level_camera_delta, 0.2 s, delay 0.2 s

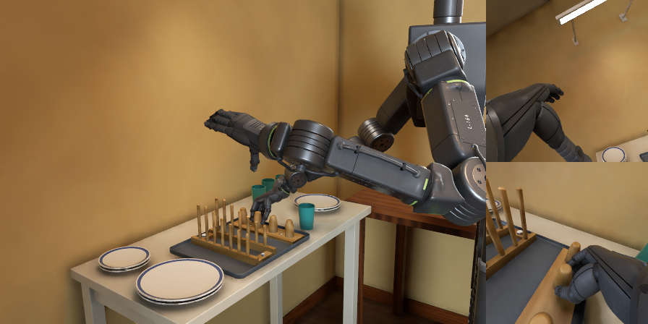R 36 549 1457, -28 89 -36, -76 3 65, 22, tips 13 21 104, 17 57 106, 3 55 105, -10 50 102, -23 51 92. L -22 167 869, -43 58 70, 59 76 -27, 81, tips 13 20 98, 18 -99 98, 4 -100 100, -11 -100 96, -24 -97 79. Base. Camera 1386, -1 23 97, 100 3 0

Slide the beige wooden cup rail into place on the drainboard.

R501500501500500500507t500496500i500504500m500504500r500504500l500504500 L500500500i500500500r500499500l500499499 B500500500
